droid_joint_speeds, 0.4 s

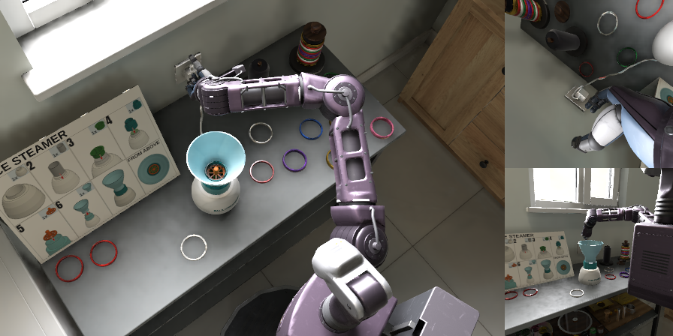R joints 119 53 -118 96 60 -73 -107, 613 -354 259, 87 -48 -11, -15 -4 -99, 52, tips 12 7 104, 20 71 105, 5 72 105, -8 34 55, -18 33 50. Torso joints 610. Base. Camera 167 222 1306, 16 -37 -91, -84 -53 7

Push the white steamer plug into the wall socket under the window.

[0.34, 0.04, -0.24, 0.28, 0.12, -0.07, 0.14, 0.35, 0.000, 0.000, 0.000, 0.000, 0.000, 0.000, 0.000, 0.000, 0.000, 0.000, 0.000, 0.000, 0.000, 0.000, 0.000, -0.001, 0.000, 0.000, 0.000]
